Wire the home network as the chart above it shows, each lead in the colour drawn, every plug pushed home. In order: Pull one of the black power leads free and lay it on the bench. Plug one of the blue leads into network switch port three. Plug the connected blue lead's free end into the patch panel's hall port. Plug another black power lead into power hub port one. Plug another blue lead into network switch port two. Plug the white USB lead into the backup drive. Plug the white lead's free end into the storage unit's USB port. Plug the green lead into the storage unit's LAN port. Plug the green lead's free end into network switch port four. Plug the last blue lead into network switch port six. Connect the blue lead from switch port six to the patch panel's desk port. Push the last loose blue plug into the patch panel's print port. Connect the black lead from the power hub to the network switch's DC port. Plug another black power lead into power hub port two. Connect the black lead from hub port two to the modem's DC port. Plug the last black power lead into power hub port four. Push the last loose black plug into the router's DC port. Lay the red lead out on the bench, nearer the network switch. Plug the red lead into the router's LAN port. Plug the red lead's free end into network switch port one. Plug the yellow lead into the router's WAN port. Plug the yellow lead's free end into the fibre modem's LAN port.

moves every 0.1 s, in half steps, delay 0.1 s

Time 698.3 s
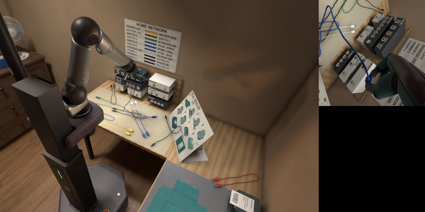C540 R487656509580554525446547570000t515535624i516555625m507545563r490543556l478542551e438560413

R491390494485492486500t506526489i505475488
R488376494483490485500
R485364493480488482500e509530435
R485360493480488482500e533540446
R487358492480488482500e555548460
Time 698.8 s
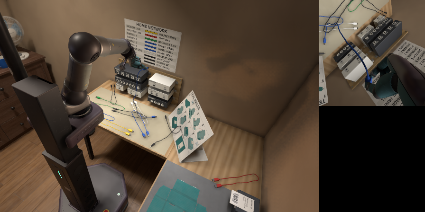C540 R485633508584549525447559561000t517535624i516556625m507545563r490543556l478542551e441567397

R487358492479488480500e571552480
R480368499479490480500t502526489e563536507
R468384510479490480500e534508532
R467420516484492484500
R476456514
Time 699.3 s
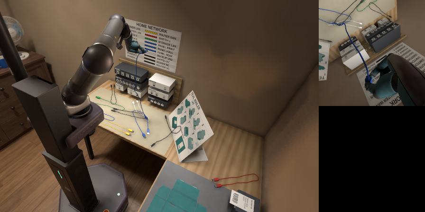C540 R481608508587541525452573548000t517535624i516556626m507545563r490543556l478542551e451573397

hold
hold
hold
R499500498
hold
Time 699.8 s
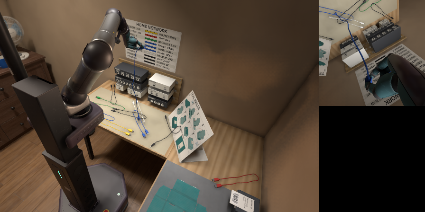C540 R480606509588540525453575546000t517535624i516556626m507545563r490543556l478542551e450572399

hold
hold
hold
hold
hold
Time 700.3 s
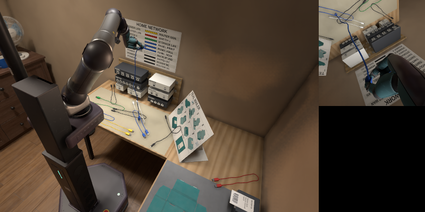C540 R480606509588540525453575546000t517535624i516556626m507545563r490543556l478542551e450572399

hold
R499498498
hold
hold
hold
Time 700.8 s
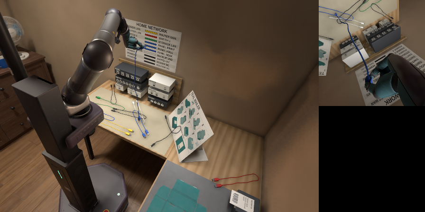C540 R480606509588540525453575546000t517535624i516556626m507545563r490543556l478542551e450572399

hold
R473496489t501525489i505474487e503504493
R445494480e520516491
R411500469e537530494
R392512468e548534503
R394542476e545528515
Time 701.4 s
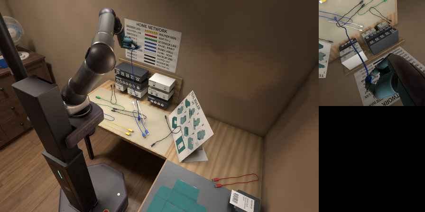C540 R468606505588540526452575546000t515535624i516556626m507545563r490543556l478542551e455575398

R407574492e525508522
R422600508
R433614522
R436616534
R436614544
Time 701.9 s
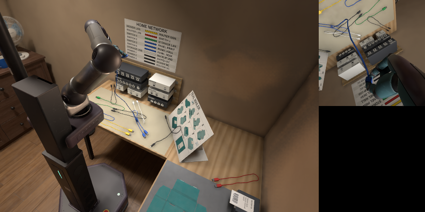C540 R452624507588540525453575546000t514536623i517556626m507545563r490543556l478542551e456573405

R436610552
R435604557t505525490
R443590554
R450576547
R458566541
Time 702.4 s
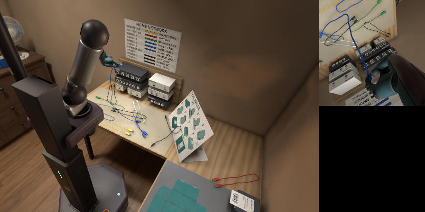C540 R440645518588540525453575546000t515535624i517556626m507545563r490543556l478542551e439559425

R465556537499498498500
R471548532497496495500e463492579
R474544530494494495500e520514586
R479546526493494493500e561532594
R481548528492494491500e569544606
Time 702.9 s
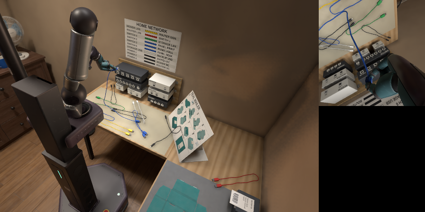C540 R434655525589538525455578543000t515535624i517556626m507545563r490543556l478542551e432557442

R477564538487492485500e564560634
R474584550481488479500e540572660
R476606560477486474500e515586679
R482616566477484470500e497598678
R488620567478484469500e486608666
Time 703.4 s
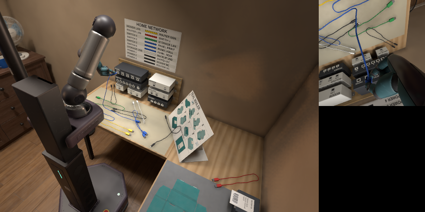C540 R430672535592528528464588529000t515535624i517556626m507545563r490543556l478542551e440572473

R491622565478482469500e477616650
R493622563478482469500e467620635
R493624561478482469500e457622620
R496624557478484469500e449624606
R498624553480484468500e445626592
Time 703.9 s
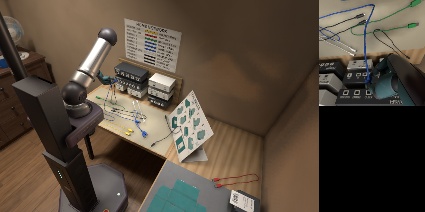C540 R428697549593512535483598511000t515535624i517556626m507545563r490543556l478542551e433596501

R512606562482484471500t506525489e453614572
R526584577485486474500e462600553
R535558583489490481500e480578534
R535540575
R525522551497496495500
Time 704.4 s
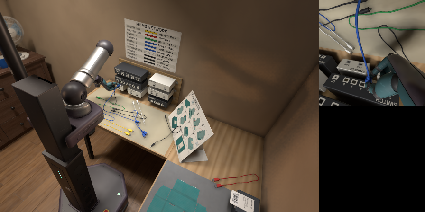C540 R432714564591500542500600500000t516535624i517556626m507545563r490543556l478542551e426616512

R515508526
hold
hold
hold
hold
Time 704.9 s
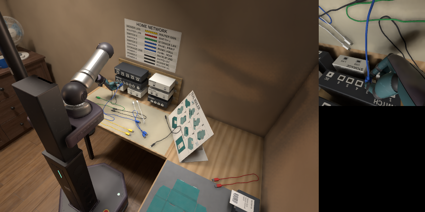C540 R434715568590500543500600500000t516535624i517556626m507545563r490543556l478542551e426617512

hold
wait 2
R502496499498498504500
R504496499496498508500
R506496501495496511500
R508496502494496512500
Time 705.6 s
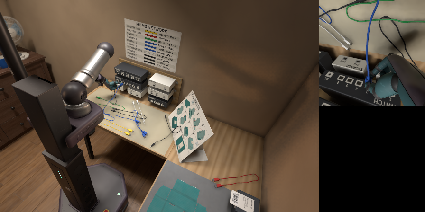C540 R434715568590504544497600498000t516535624i517556626m507545563r490543556l478542551e428616511

R508498504
R507498507
R506498508
R506498508
hold
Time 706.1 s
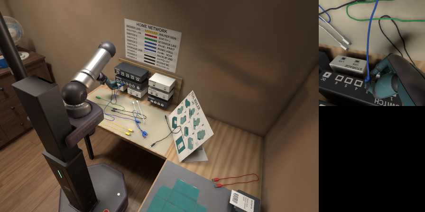C540 R436715570589508545494600496000t516535624i517556626m507545563r490543556l478542551e429615511

hold
hold
R504496502498500501500t504529487i506470484
R506496505t504532484i507466481
R508494509495500503500t504533484
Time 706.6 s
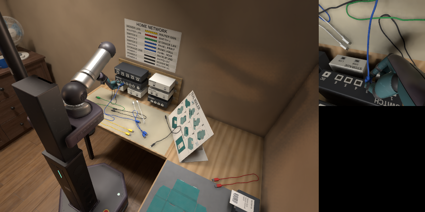C540 R436715570589509545493600495000t517535624i516556625m507545563r490543556l478542551e430615511

R508494512495500503500
R509494513493500505500i507466480
R509494513495500503500
R510494515494498502500
R513494515
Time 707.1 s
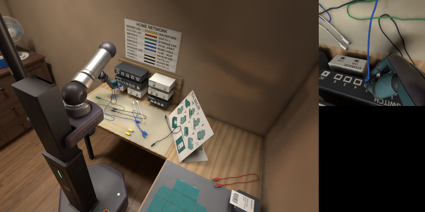C540 R436715571589513544490599490000t517536624i517556626m507545563r490543556l478542551e431615510

R514494517
R515494519
R515494519
hold
hold
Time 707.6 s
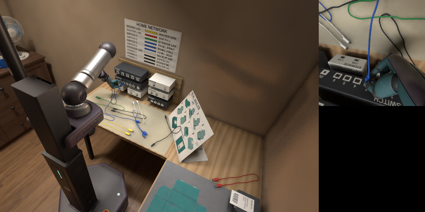C540 R437715573589514544490599489000t518536623i517556626m507545563r490543556l478542551e431616510

hold
hold
R505496504t501525489i505472486
R502496499t500509497i501490496
Rt500499500i500501500e504502499
R502498499t500497500i500503500
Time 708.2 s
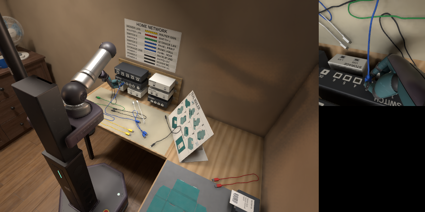C540 R437715573589513544491599489001t518536623i516558626m507545563r490543556l478542551e431615510

R502498499t500495500i500504500
Rt498490500i499509499m500498503r500499502l501498502
Rt498493501m500499504r500498506l500499503
R497496495t498497501i499504500m500499507r500499504l500498506
R480494492t498500501m500500506r500499503l500499504
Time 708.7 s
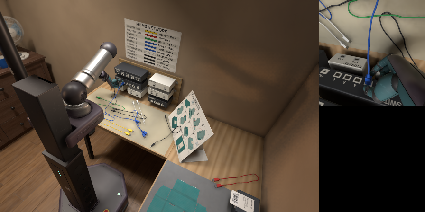C540 R437714573589513545491599489014t517526624i515568625m507543568r490541561l478540555e431616510

R459488487m500501504r500500502
R442470479m500500502l501500502
R433446474m500500502r500500502
R445418470r500500502e486442483
R462400470m500500502r500500502l500500502e499432474
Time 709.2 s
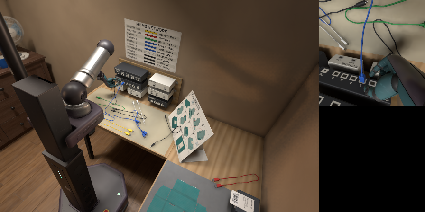C540 R426708569588513545491599489013t515527625i515567626m507543573r490541564l479539558e427610510

R481398472r500500502e507432468
R490408478500502500500e507438468
R494438485r500499501
hold
R501488494
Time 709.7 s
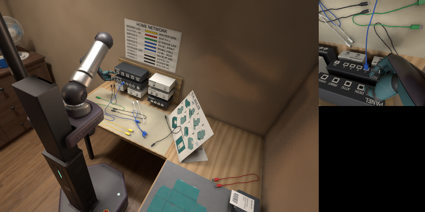C540 R423692566589513544490599489013t515527625i515567626m507543574r490540566l478539560e428599504

hold
hold
R476494490
R456492482501502502500
R455500460500510507500
R475512442497522514500
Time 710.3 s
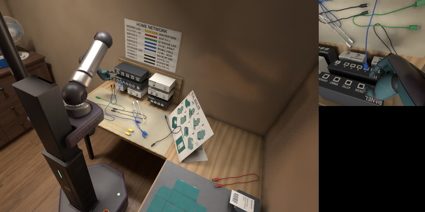C540 R419691564589514544490599489013t515527625i515567626m507543574r490540566l478539560e425598505

R504518439496532519500e530504494
R521520446497538524500
R528518459499542527500
R529516465499542527500
R530516467502542528500
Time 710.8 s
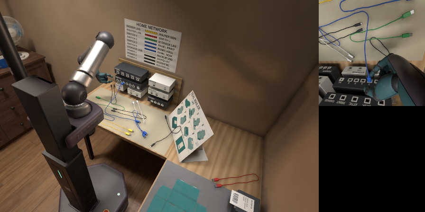C540 R421695553593528522474596492013t515527625i515567626m507543574r490540566l478539560e432599503

R533516467504542527500
R533516467508542526500
R533514467510542525500e558502472
R533514467513542525500
R535516466513542525500
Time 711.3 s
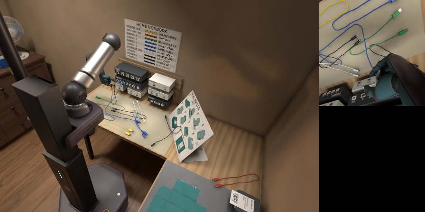C540 R426699546590544497456590507013t515527625i515567626m507543574r490540566l478539560e443598497

R535516466514542524500
R535516466515542521500
R537516465518542519500
R537516465520542518500
R538516464521542517500e550490449
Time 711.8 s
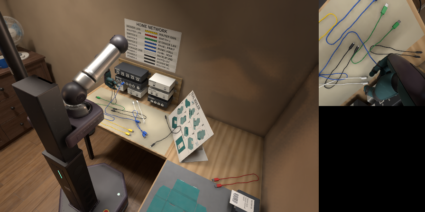C540 R433703539577559477448580530013t515527625i515567626m507543574r490540566l478539560e454596489

R535516463521542517500
R534518462523542516500
R534518462524542513500
R534518462525542512500
R537518462526542509500
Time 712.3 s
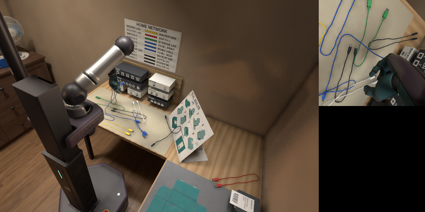C540 R440707531562571467453568557013t515527625i515567626m507543574r490540566l478539560e461593479

R534518462526542506500e518480456
R534518462527542503500e514480461
R533518460527542501500e510482466
R533518460527542501500
R533518460528540498500
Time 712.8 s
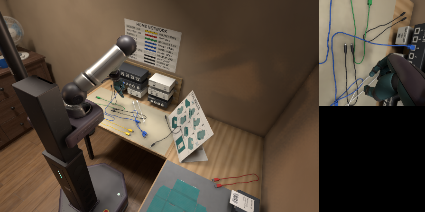C540 R446712524549580464471553580013t515527625i515567626m507543574r490540566l478539560e464589471

R533518460527540496500
R533520460527542493500
R531520461526542492500
R530520459526542492500e532528480
R530520459525542490500e536536482
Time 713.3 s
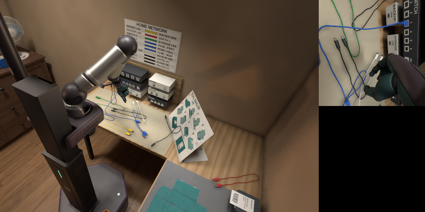C540 R453716516542584467498538593013t515527625i515567626m507543574r490540566l478539560e467590466

R530520459524542486500e536542489
R530520462523542484500
R530520462522542482500
R530522462521542481500
R527524462517542479500
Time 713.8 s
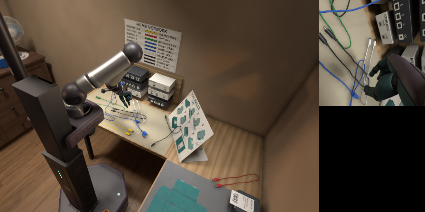C540 R459720508541586468529521593013t515527625i515567626m507543574r490540566l478539560e474599465

R528526463516542477500
R528530463513542476500
R530538462513542476500
R524554468510534479500
R517566476506526484500e512594535
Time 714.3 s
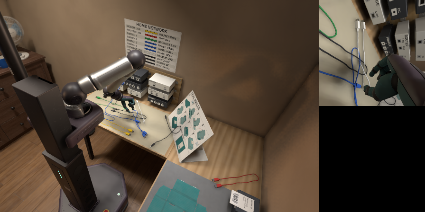C540 R465726501544583465557505582013t515527625i515567626m507543574r490540566l478539560e477612472

R509556484503514491500e508572526
hold
hold
hold
hold
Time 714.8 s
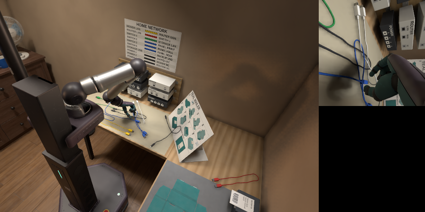C540 R467735498545581463564500577013t515527625i515567626m507543574r490540566l478539560e478621475

hold
hold
R500500500
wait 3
R508492494497492495500
R518484490494484492500
R525476487491474487500
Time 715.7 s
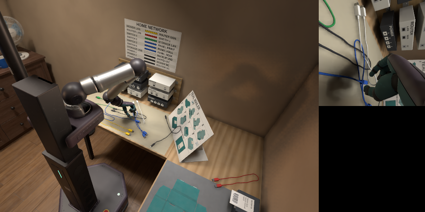C540 R468734498548580463562500579013t515527625i515567626m507543574r490540566l478539560e477620476

R527474486489470484500
R529474485489466481500
R529478485489466481500
R527492483491464480500
R524508486491466480500
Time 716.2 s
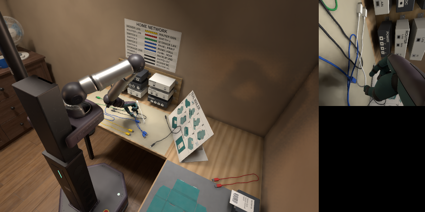C540 R475729496566569471540500592013t515527625i515567626m507543574r490540566l478539560e475615476

R515528487494468480500
R506540491494474485500e487552538
R499536496496482488500e488546535
Re490526524
hold
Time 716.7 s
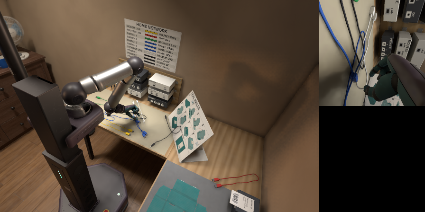C540 R477735495576562480526500597013t515527625i515567626m507543574r490540566l478539560e473623482

hold
hold
R514508493498502501500e493496507
R528514491e484490519
R541520489497502502500e486492515
R542522490496502501500e496498505
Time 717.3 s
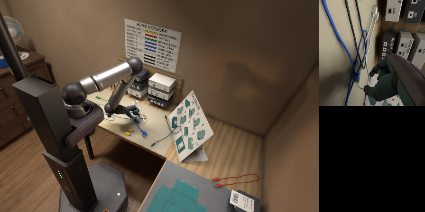C540 R479737494576562479526501596013t515527625i515567626m507543574r490540566l478539560e471622485

R536528489494504502500
R526536492
R505536497494504502500
R488532504
R469520507494502502500
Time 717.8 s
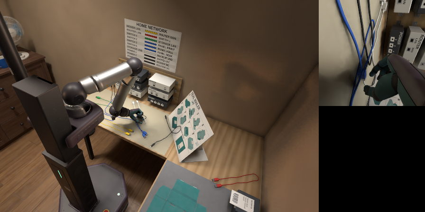C540 R485743493575561475528505596013t515527625i515567626m507543574r490540566l478539560e472626485

R459510511497502502500
R455502512
R458500512
R470498509
hold
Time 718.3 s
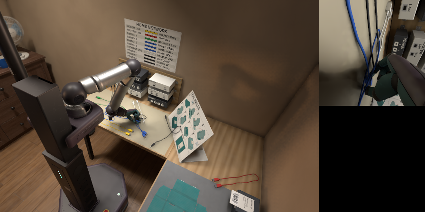C540 R477745495574562473529507595013t515527625i515567626m507543574r490540566l478539560e469629489

hold
hold
hold
hold
hold
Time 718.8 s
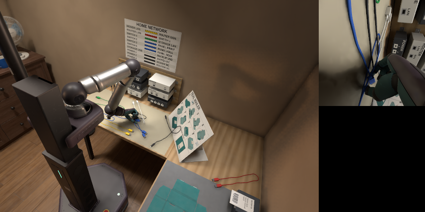C540 R476745495574562473529507595013t515527625i515567626m507543574r490540566l478539560e469629489

hold
Rt500506500i500494500
hold
Rt500506500i501493500
Rt500505500i501493500
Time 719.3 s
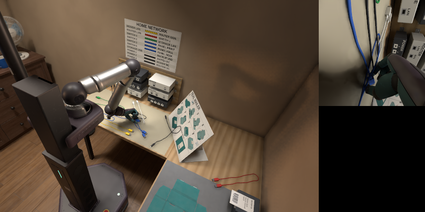C540 R476745495574562473529507595006t515532625i515562626m507543574r490540566l478539560e469629489

Rt500501500i501493500
Rt500506498i501494498l500500499
Rt501512497i502489496m500500498r500501498l500500498
Rt501516496i502486495m500500497r500500497l501500497
Rt501515496m500500497r500500497
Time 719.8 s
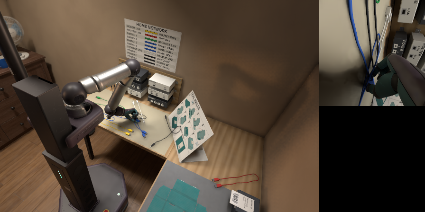C540 R476745495574562473529507595001t515534625i516557626m507543573r490540565l478539558e469629489

Rm500500497r500500497l501501497
Rm500500497r500500497
Rm500500497r500500497l500500498
Rt501515495m500500497r500500497l500500498
hold
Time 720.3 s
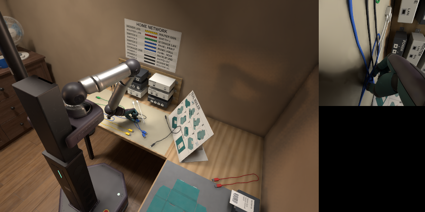C540 R476745495574562473529507595001t515534625i516557626m507544568r490540560l479540555e469629489

R499494498t501517494i503484494m500500497r500501498l500501498
R499470498t502525490i505476489
R499438498t502529488i505472487m500501498l500501498
R499402498494496502500t503529488m500501498r499501499
R499380498488490504500
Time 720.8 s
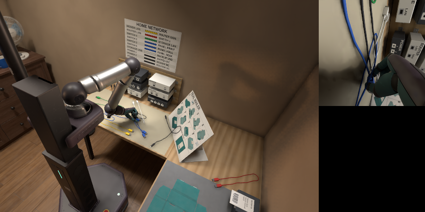C540 R476739496574562473529507595000t515535625i516556626m507544565r490541558l478541552e468621488

R499372498479480505500t503529487i505472486r500501499
R496376498472472505500
R486386505466466507500
R475398513463466506500r500501499
R459412526462466505500
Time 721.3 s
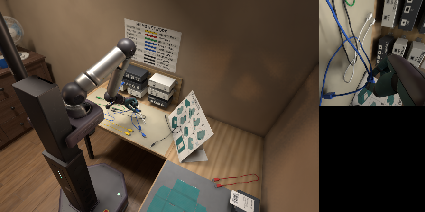C540 R475715496576560475513524596000t516536625i516557626m507545563r490542557l478541551e457587478

R445424536462466502500
R433440547464464501500
R423454554463464499500
R419466556463466496500
R416472558464466493500
